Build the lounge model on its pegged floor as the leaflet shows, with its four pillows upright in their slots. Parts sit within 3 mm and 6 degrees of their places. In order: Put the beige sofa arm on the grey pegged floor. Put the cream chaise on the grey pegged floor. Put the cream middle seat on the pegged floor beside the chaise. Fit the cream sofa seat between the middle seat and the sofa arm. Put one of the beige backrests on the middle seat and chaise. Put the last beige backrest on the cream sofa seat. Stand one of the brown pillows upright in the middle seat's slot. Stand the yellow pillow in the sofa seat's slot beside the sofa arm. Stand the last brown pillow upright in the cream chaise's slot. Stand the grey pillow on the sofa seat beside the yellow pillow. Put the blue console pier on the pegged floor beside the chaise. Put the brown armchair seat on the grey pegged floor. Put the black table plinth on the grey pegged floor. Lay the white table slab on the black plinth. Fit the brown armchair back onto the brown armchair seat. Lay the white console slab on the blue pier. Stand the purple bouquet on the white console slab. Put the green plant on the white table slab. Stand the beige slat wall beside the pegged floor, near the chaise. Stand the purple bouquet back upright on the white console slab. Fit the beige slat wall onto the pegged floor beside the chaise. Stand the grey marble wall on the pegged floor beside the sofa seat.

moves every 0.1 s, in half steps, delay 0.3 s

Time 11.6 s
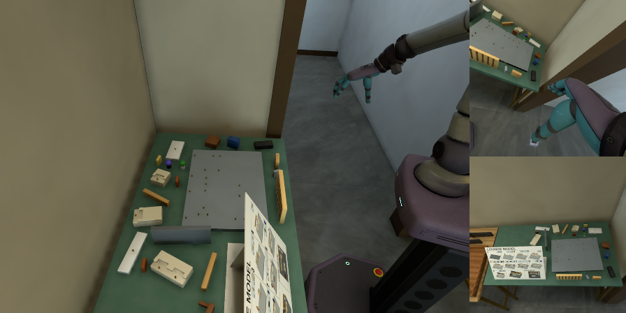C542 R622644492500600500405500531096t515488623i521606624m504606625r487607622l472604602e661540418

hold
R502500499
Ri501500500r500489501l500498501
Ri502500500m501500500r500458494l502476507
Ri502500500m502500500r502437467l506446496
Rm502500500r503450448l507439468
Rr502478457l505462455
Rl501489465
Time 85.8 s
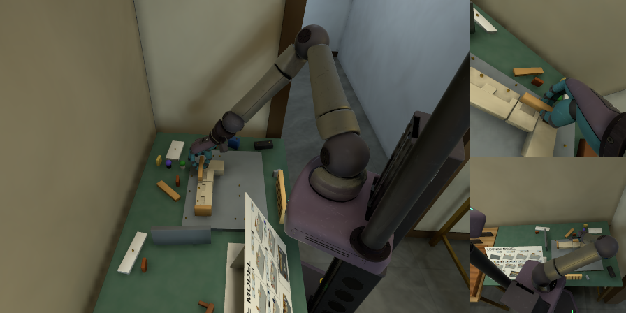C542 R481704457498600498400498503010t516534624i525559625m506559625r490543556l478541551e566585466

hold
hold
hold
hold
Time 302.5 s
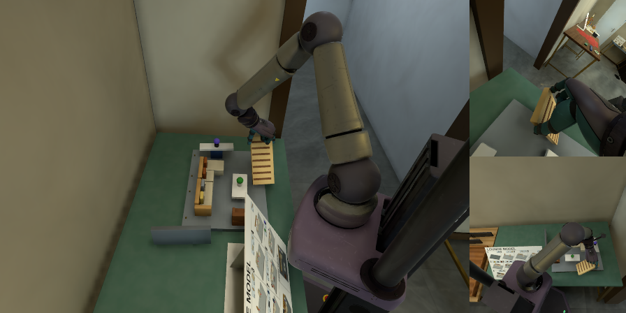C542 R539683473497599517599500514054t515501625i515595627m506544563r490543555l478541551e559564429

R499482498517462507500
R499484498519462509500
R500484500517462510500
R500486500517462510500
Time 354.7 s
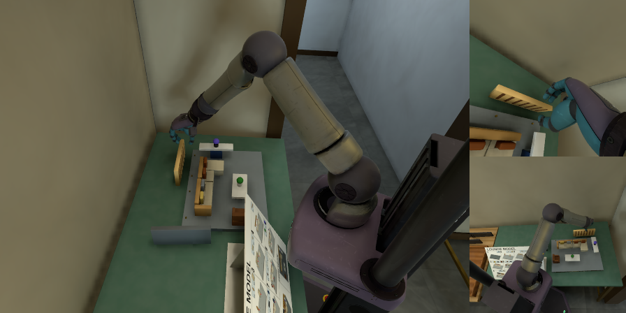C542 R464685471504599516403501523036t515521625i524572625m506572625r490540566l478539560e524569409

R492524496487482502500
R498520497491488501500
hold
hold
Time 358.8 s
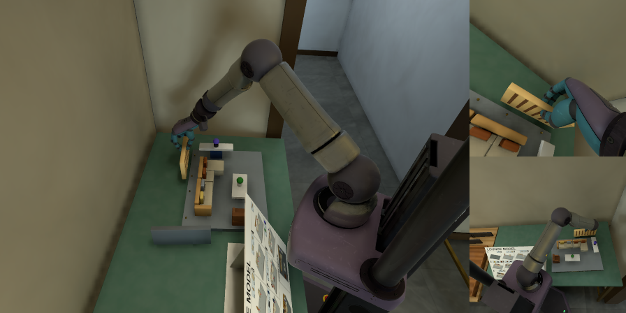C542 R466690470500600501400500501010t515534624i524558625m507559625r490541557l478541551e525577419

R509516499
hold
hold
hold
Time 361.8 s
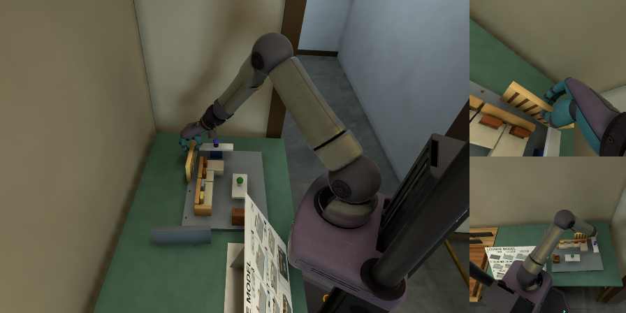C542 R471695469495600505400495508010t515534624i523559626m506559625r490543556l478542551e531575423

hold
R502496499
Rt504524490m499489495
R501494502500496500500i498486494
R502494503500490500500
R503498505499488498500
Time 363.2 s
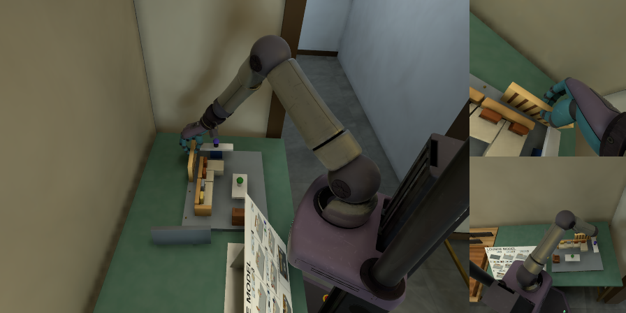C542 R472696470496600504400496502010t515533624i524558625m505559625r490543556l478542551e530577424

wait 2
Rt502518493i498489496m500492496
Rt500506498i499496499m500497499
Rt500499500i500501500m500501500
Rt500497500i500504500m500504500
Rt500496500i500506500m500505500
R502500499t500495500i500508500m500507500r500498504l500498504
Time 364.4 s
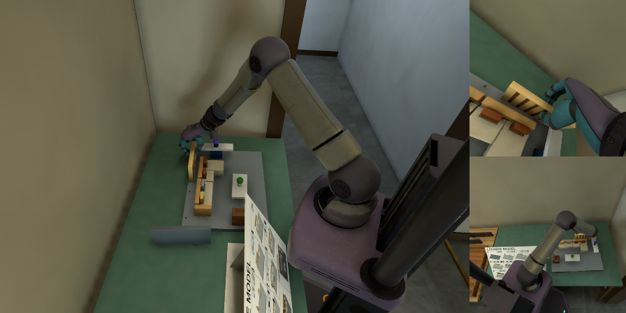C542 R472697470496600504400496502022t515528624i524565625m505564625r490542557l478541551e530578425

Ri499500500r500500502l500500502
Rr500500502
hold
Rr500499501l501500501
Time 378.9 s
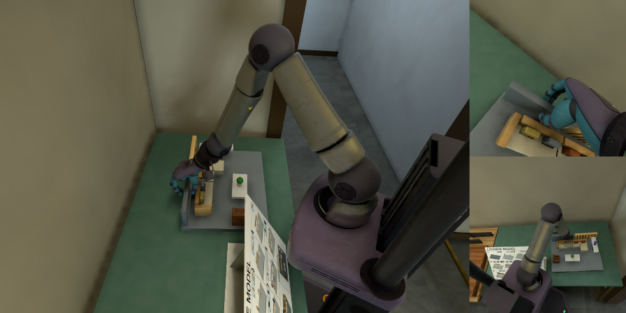C542 R471698420500600499400500502026t515526625i523567626m506567625r490541561l478540555e528565408

Rr500500502
Rr500500502l500500502
Rr500500502l500500502
R502486499
R502468499r500499501
R508444497
R515424494t500498500i500502500m500502500
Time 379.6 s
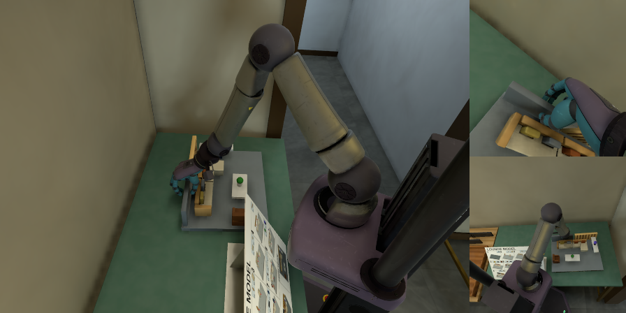C542 R471698420500600499400500502026t515527625i524567626m506567625r490541565l478540559e528565408

R534414486t500486500i500514500m500514500
R552412477t500483500i500517500m500517500
R570416467
R581424462
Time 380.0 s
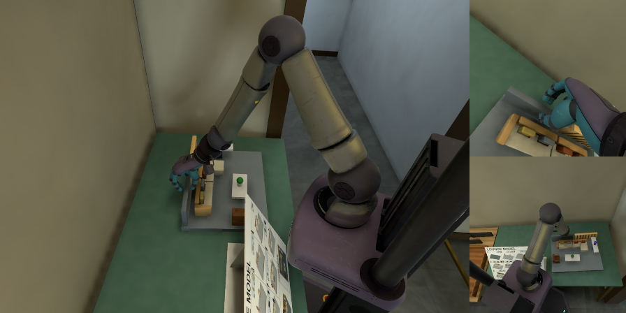C542 R472690420500600499400500502026t515526625i524568626m506568625r490540566l478540559e534559407

R586430458
R592436456
R593440455
R596444456
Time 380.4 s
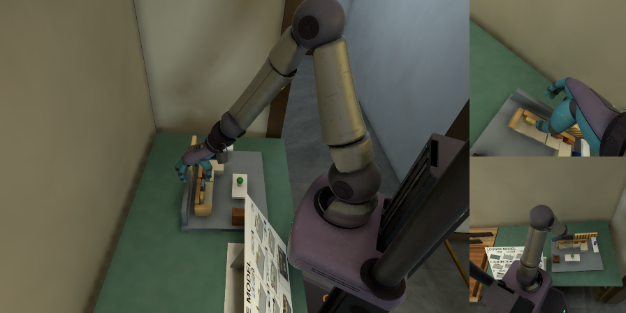C542 R483675415500600499400500502059t515510625i524584626m507584625r490540566l478540559e550547398

R588450459
R579456463
R562464470
R546474479
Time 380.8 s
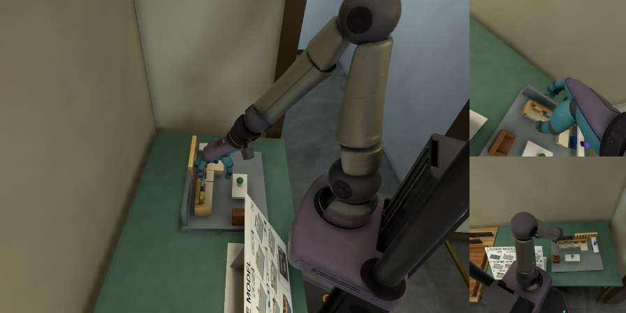C542 R499664407500600499400500502060t515509625i524584626m507585625r490540566l478540559e566538383

R526484489
R512492496
R504498499
hold
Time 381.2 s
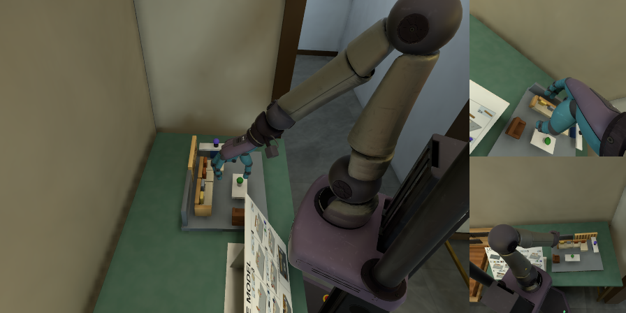C542 R511657401500600499400500502060t515509625i524584626m507585625r490540566l478540559e579536369

hold
hold
hold
R500500503
hold
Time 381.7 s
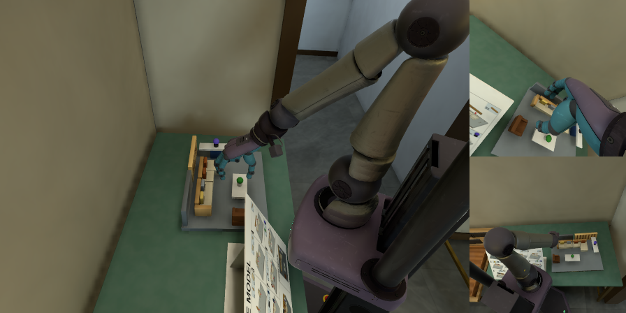C542 R512656401500600499400500502060t515509625i524584626m507585625r490540566l478540559e581536367

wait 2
R502502520
R502504540
R502508568
R500510586
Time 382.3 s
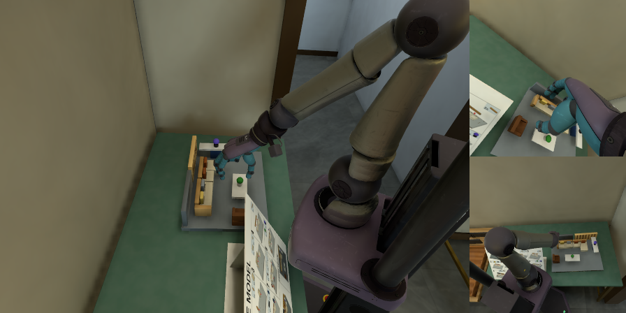C542 R512656401500600499400500502060t515509625i524584626m507585625r490540566l478540559e581536367

R501514605
R501514615
R503514621
R503514621
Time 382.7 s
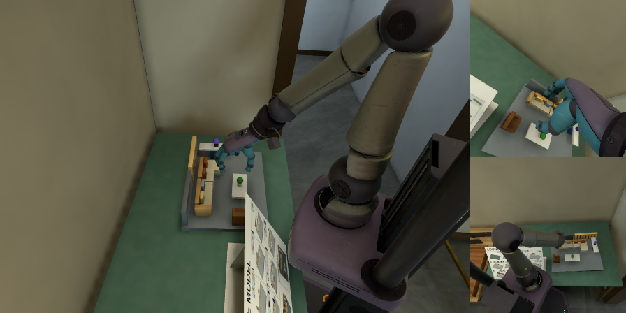C542 R512657411500600499400500502060t515509625i524584626m507585625r490540566l478540559e575536374

R503516621
R503516621
R503516621503500500500
R503514621
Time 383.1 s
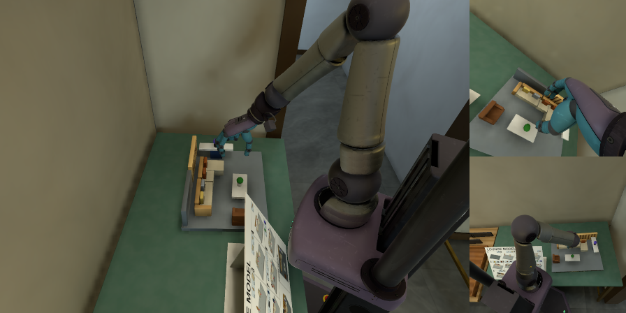C542 R512660432500600499400500502060t515509625i524584626m507585625r490540566l478540559e567539388

R500514620
R501514622
R502514619
R502514619
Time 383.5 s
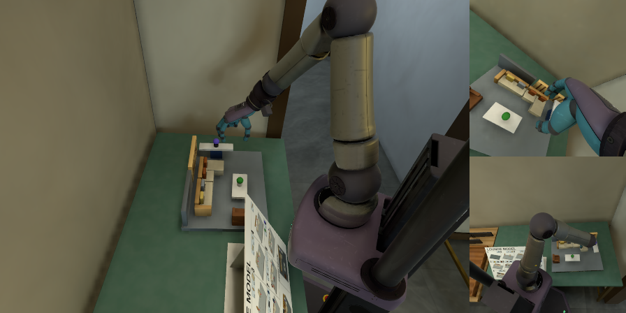C542 R512663453500600499400500501060t515509625i524584626m507585625r490540566l478540559e561545403

R502514619501500502500
R503514621
R502516619
R502518616
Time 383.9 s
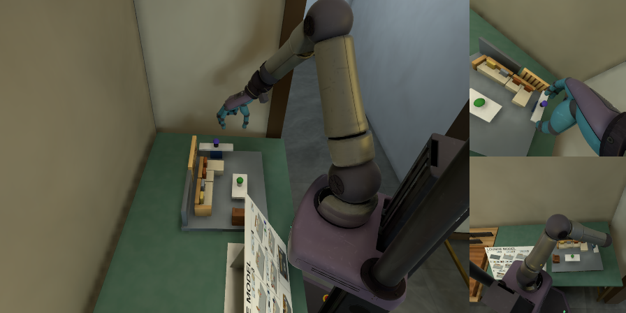C542 R512665475500600499400500501060t515509625i524584626m507585625r490540566l478540559e557554417

R501526600
R502532582
R502536550
R501532526
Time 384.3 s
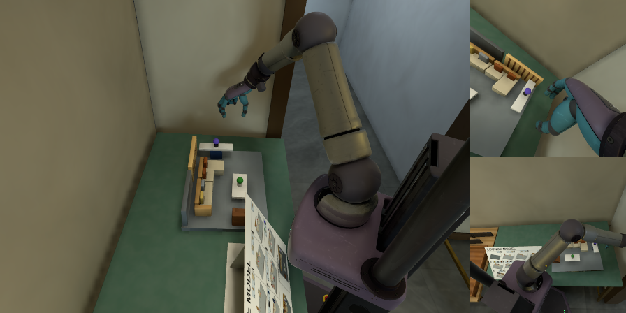C542 R512668497500600499400500501060t515509625i524584626m507585625r490540566l478540559e555566430

R500520507
hold
hold
hold
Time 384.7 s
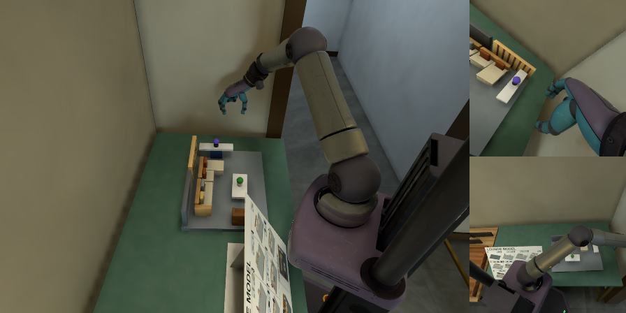C542 R512675509500600499400500501060t515509625i524584626m507585625r490540566l478540559e555577439

hold
hold
R501498494
hold
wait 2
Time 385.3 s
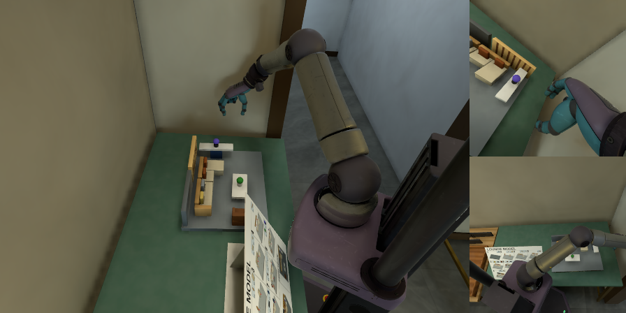C542 R512676509500600500400500501060t515509625i524584626m507585625r490540566l478540559e555578439

hold
hold
hold
hold
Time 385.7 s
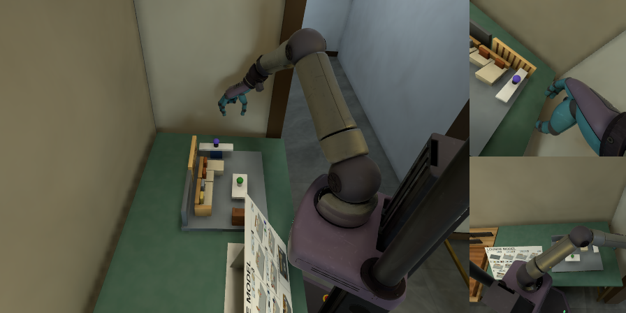C542 R512676509500600500400500501060t515509625i524584626m507585625r490540566l478540559e555577439

hold
hold
hold
hold
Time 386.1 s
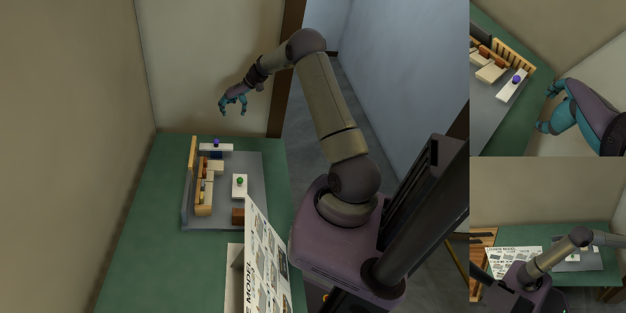C542 R512676509500600500400500501060t515509625i524584626m507585625r490540566l478540559e555577439

done
